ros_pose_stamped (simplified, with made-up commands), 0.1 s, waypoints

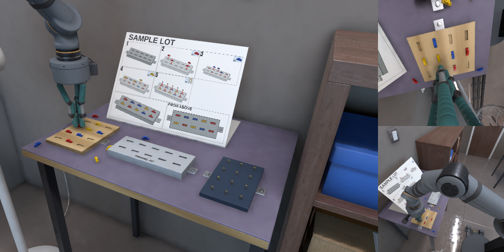R 655 52 29, 0 0 -100, -86 -51 0, 8. Base. Camera 88 -580 441, 81 37 -46, 43 -90 4
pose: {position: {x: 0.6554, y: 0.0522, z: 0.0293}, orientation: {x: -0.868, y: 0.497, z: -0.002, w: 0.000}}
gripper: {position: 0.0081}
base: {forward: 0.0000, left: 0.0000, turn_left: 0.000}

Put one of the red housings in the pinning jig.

pose: {position: {x: 0.6543, y: 0.0450, z: 0.0490}, orientation: {x: -0.870, y: 0.494, z: -0.004, w: 0.000}}
gripper: {position: 0.0058}
base: {forward: 0.0000, left: -0.0001, turn_left: 0.000}
